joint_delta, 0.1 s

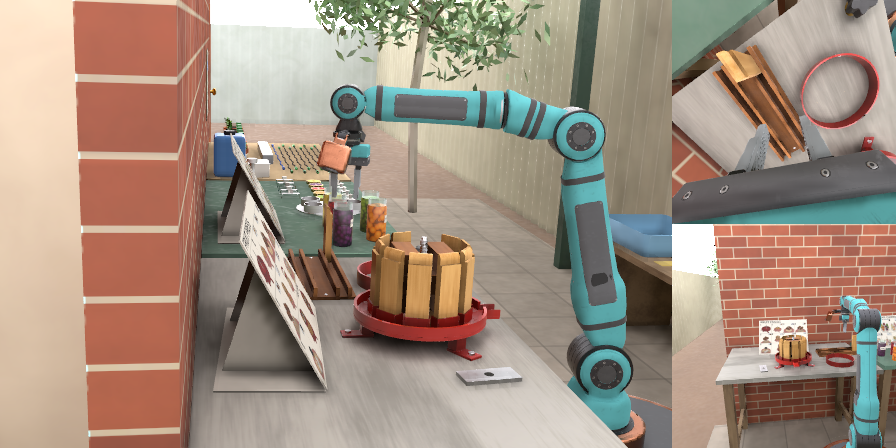R joints 16 7 82 0 91 -84, 704 -181 211, 0 0 -100, -93 38 1, 42. Camera 1168 1720 594, -22 -95 -23, -98 22 4

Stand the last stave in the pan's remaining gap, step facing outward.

R550528485498483335500
